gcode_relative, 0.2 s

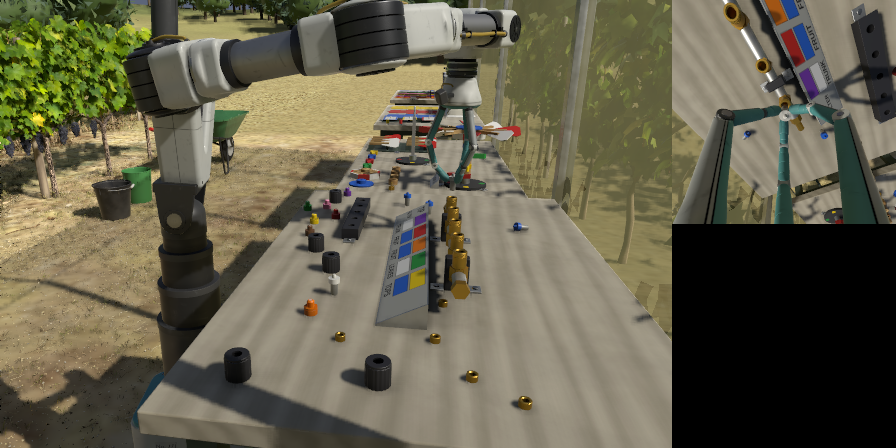R 598 -73 130, -1 0 -100, -35 94 0, 14, tips 0 -11 199, 13 8 199, -12 7 199. Base. Camera 328 -1156 387, 2 95 -31, 100 -2 0

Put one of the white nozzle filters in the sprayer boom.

G91 G1 X-1.0 Y0.1 Z-4.1 A0.0 B0.0 C0.0 S0.0
